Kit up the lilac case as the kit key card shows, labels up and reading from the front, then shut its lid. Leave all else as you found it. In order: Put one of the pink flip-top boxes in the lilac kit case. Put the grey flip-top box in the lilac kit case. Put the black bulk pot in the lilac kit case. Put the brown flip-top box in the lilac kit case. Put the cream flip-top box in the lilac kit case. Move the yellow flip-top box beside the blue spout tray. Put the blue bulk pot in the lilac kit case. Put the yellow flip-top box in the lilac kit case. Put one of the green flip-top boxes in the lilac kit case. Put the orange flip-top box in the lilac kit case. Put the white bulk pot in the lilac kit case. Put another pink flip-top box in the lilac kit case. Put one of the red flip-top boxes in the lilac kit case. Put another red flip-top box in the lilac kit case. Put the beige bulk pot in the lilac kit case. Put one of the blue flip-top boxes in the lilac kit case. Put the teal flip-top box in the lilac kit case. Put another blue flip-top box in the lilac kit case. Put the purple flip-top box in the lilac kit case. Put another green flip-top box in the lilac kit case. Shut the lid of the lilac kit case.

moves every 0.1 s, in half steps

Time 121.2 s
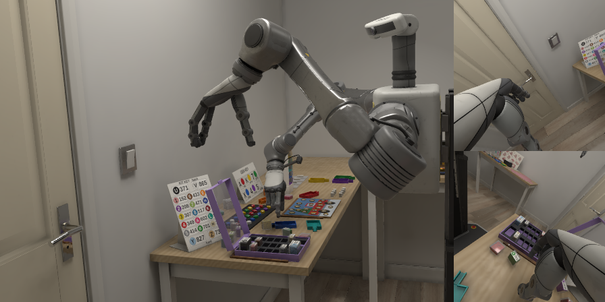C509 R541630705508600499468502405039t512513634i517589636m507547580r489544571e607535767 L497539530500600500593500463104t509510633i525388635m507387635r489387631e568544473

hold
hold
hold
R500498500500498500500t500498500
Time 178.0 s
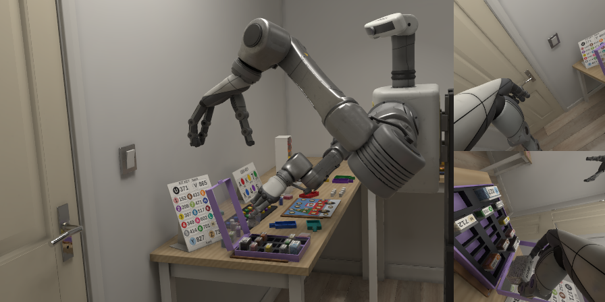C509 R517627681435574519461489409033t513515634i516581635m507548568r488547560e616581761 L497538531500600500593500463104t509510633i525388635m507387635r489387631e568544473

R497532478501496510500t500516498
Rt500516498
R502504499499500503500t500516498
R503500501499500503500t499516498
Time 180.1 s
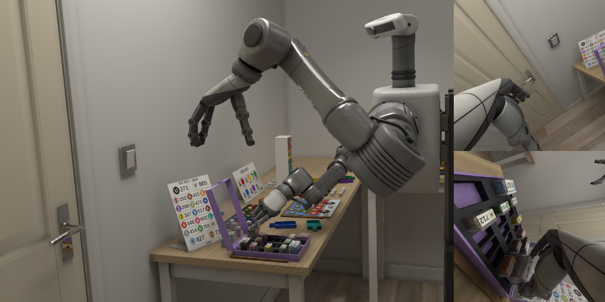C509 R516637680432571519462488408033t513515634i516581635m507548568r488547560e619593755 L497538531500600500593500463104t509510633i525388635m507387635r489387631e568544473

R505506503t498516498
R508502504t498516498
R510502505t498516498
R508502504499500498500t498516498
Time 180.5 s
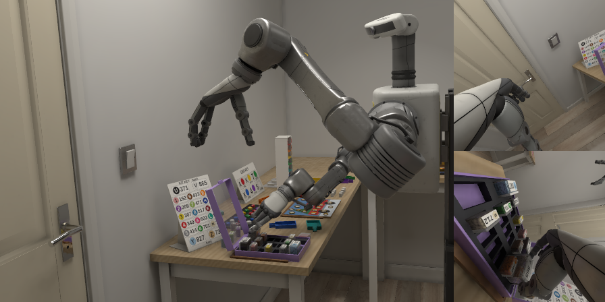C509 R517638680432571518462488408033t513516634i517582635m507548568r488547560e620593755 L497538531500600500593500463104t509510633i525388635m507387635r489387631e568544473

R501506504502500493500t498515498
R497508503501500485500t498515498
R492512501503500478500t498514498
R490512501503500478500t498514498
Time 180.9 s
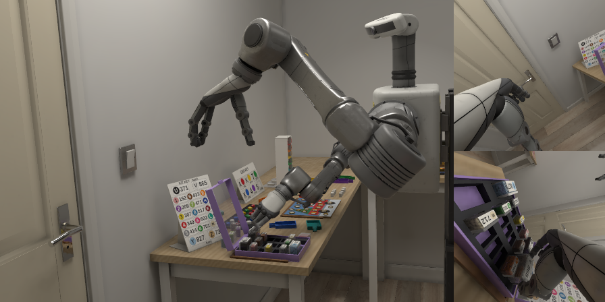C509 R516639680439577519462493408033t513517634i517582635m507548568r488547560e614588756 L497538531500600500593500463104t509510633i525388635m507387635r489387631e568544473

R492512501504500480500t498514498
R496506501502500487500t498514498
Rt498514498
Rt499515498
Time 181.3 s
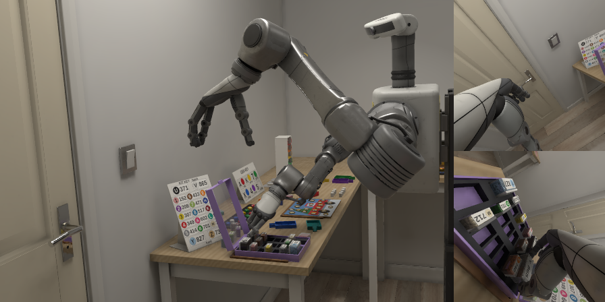C509 R515641680447582520461498408033t513516634i517582635m507548568r488547560e607583757 L497538531500600500593500463104t509510633i525388635m507387635r489387631e568544473

Rt499514498
R503498501t499511499i501487498
Rt500504500i500496500
R502496499t500499500i500501500
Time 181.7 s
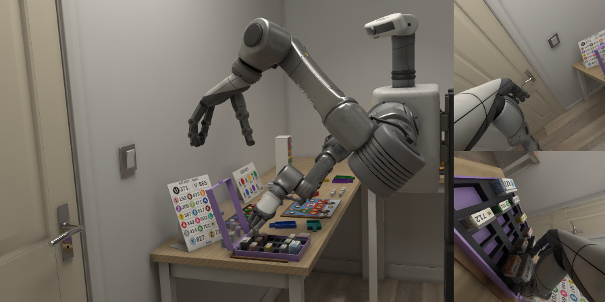C509 R515641680447582520461498408034t513516634i517582635m507548568r488547560e607582757 L497538531500600500593500463104t509510633i525388635m507387635r489387631e568544473

hold
R502496499i500501500
Rt500499500i500501500
R503494501t499497500i500503500
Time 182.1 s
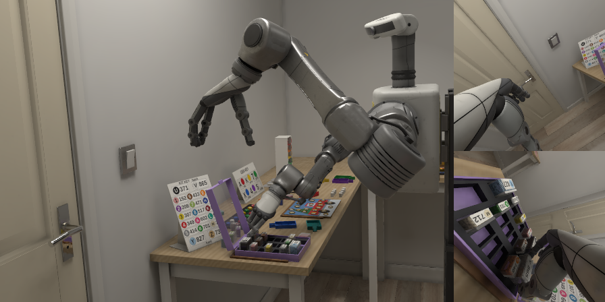C509 R515641680447582520461498408036t513514634i517584635m507548568r488547560e606582757 L497538531500600500593500463104t509510633i525388635m507387635r489387631e568544473

R503490501i500503500
R503482501
R503468501t500501500i500502500m500499505r500498505e488472508
R505458509500502500500t500501500m500498508r501497507
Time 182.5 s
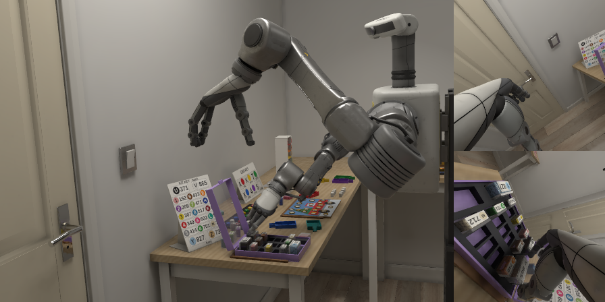C509 R515638680447582520461498408040t512512634i517587635m507548568r488547560e606579758 L497538531500600500593500463104t509510633i525388635m507387635r489387631e568544473

R517464545497512497500i499501500m500498508r501498508
R530474585496522493500m500500507r500499506
R539484607492528490500
R539490613492532490500m499501503r500499503
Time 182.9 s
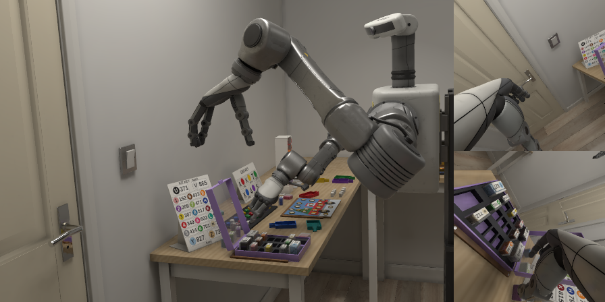C509 R520631695454585524449497414039t512513634i516588635m507547578r489544570e616571765 L497538531500600500593500463104t509510633i525388635m507387635r489387631e568544473

R536496617492534490500
R536498615493534492500m500500501
R536498617491534492500
R536498617491534492500
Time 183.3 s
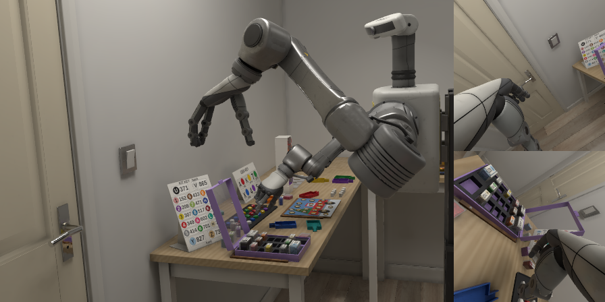C509 R528631720466590529429496430039t512513634i516588635m507547580r489543571e633562770 L497538531500600500593500463104t509510633i525388635m507387635r489387631e568544473

R534498617491536492500e554452512
R534500617491536492500
R535502619489538493500
R534500617489538493500
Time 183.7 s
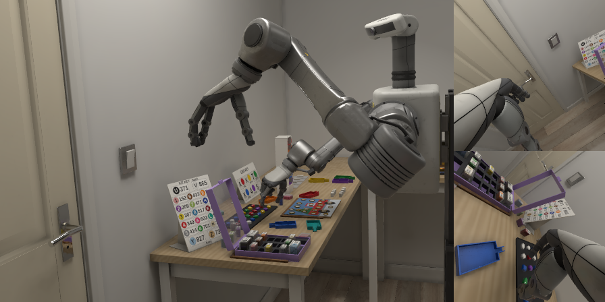C509 R536631745479593529413496452039t512513634i516588635m507547580r489543571e645553772 L497538531500600500593500463104t509510633i525388635m507387635r489387631e568544473

R534500617488540496500
R532502618488540496500
R535504619488542496500
R535502619488544496500
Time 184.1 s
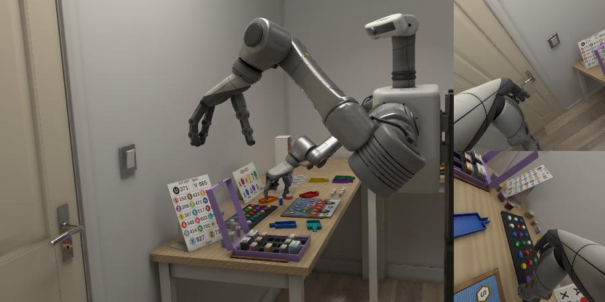C509 R544632771491597524402496480039t512513634i516588635m507547580r489543571e652547771 L497538531500600500593500463104t509510633i525388635m507387635r489387631e568544473

R535504619489544497500
R533504620487546500500
R534506617487548500500
R534506617487550500500
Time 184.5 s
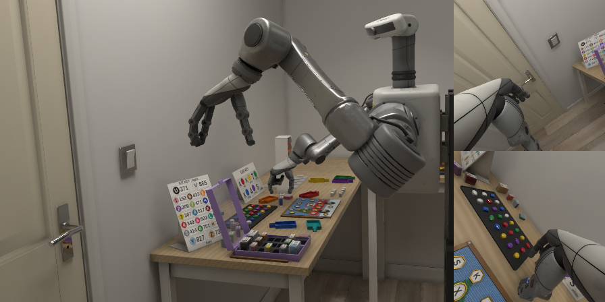C509 R550633793498599516401496510039t512513634i516588635m507547580r489543571e654544771 L497538531500600500593500463104t509510633i525388635m507387635r489387631e568544473

R534508617485550501500e488504502
R535510613486550502500e480506504
R532512599488548502500
R527514582492542501500
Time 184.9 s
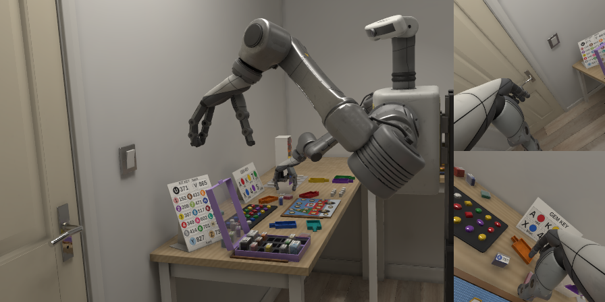C509 R559636819501600503413499550039t512513634i516588635m507547580r489543571e651545772 L497538531500600500593500462104t509510633i525388635m507387635r489387631e568544473

R519520557494532502500
R511526534496522501500
R505518515
hold
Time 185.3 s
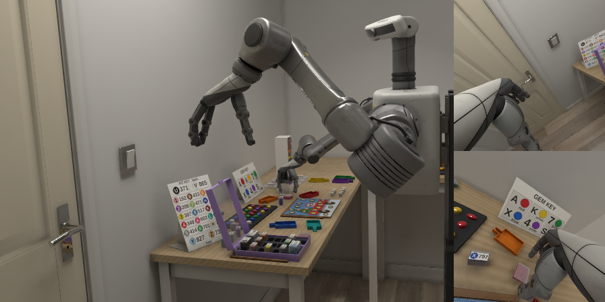C509 R561640828500600499423501564039t512513634i516588635m507547580r489543571e649550772 L497538531500600500593500463104t509510633i525388635m507387635r489387631e568544473

hold
R501498497
R502500499i500498500
R502510499t500503500i500495500
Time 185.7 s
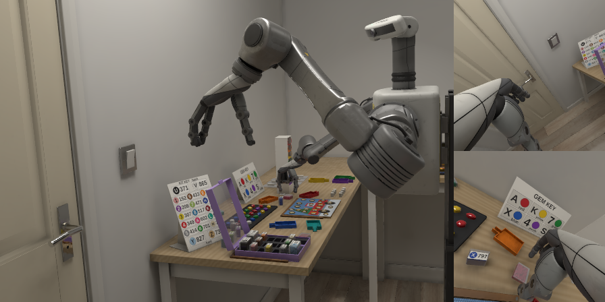C509 R561640828500600500423500564039t512513634i516588635m507547580r489543571e649550772 L497538531500600500593500463104t509510633i525388635m507387635r489387631e568544473

R502522499
R502528499i500496500
R504526499t500502500
R502518499t500502500
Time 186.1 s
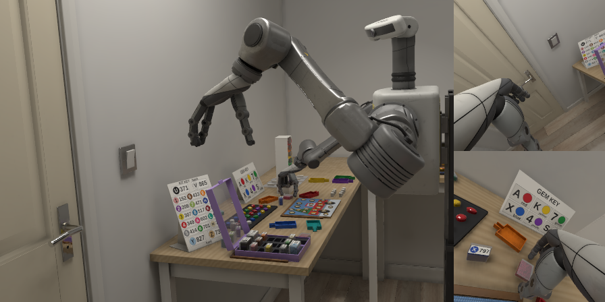C509 R562646828500600500423500564033t513515634i516583635m507547580r489543571e648554771 L497538531500600500593500463104t509510633i525388635m507387635r489387631e568544473

R502512499t500502500
Rt500499500i500499500
Rt500504500i500495500m500500499r500501499
Rt500501500i500499500m499500500r500501500
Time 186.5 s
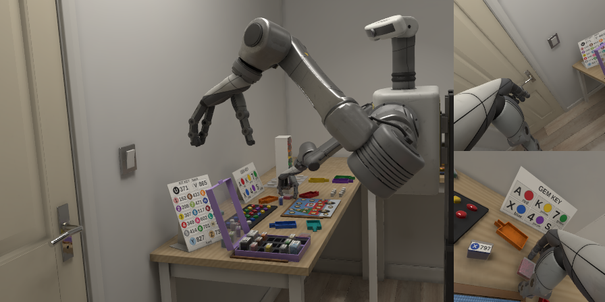C509 R562648828500600500423500564031t513517634i516581635m507547580r489543571e647555771 L497538531500600500593500463104t509510633i525388635m507387635r489387631e568544473

R501498497t500502500i500499500
Ri500498500m500500501
Rt501504500i500495500
Rt501507500i500495500
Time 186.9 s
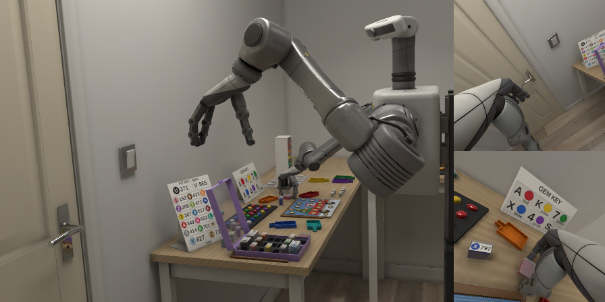C509 R562648828500600500423500564026t514520634i516578636m507547580r489544571e647555771 L497538531500600500593500463104t509510633i525388635m507387635r489387631e568544473

Rt502510500i500495500
Rt501506500i500495500
Rt501504500i500495500
Rt500501499i500496499
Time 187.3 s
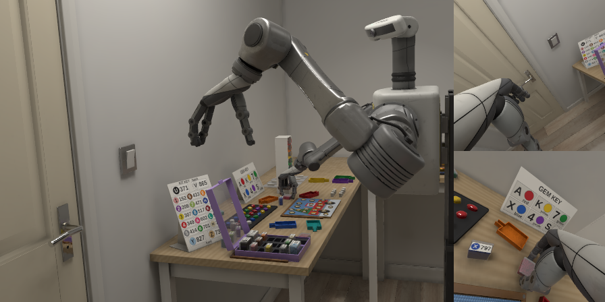C509 R562648828500600500423500564019t515526634i516575636m507547580r489544571e647555771 L497538531500600500593500463104t509510633i525388635m507387635r489387631e568544473

Rt500507498i501492498m500500498r500500498
Rt501512497i502488496m500500496r500500497
Rt501513497r500500497
R502496499t501513497i501488497m500500497r500500497
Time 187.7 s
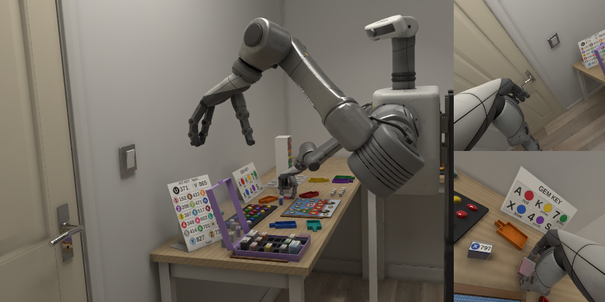C509 R562648828500600500423500564017t515526634i517573635m507547577r489544568e647555771 L497538531500600500593500463104t509510633i525388635m507387635r489387631e568544473

R502488499t501513498m500500497r500500497
R502480499t501513498m500500497r500500497
R501470497t501513497m500500497r500500497
R501464497t501512497m500500497r500501497
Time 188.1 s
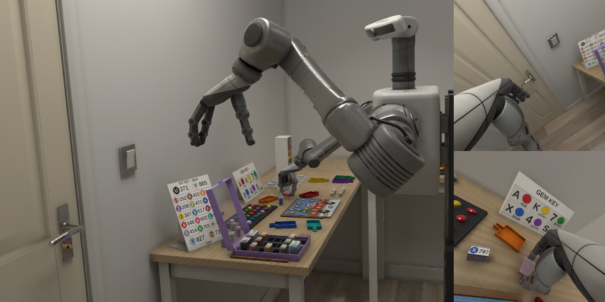C509 R562644828500600500423500564017t515527634i516573635m507547573r489544565e648553771 L497538531500600500593500463104t509510633i525388635m507387635r489387631e568544473

R501474497t501512497m500500497r500501497
Rt501512497m500500497r500501497
Rt501512497m500500497
Rt501512497m500501498r500501498
Rt501512497m500501498
Rt501512497m500501499r500501499
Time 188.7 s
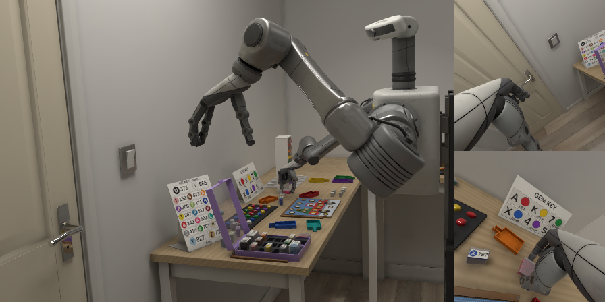C509 R562641828500600500423500564017t515527634i516573635m507548568r489546560e649551772 L497538531500600500593500463104t509510633i525388635m507387635r489387631e568544473

R501496497t500512497m500501499
R501496496t500512497
Rt500512497
Rt500512497
Rt500512497
Rt500512497
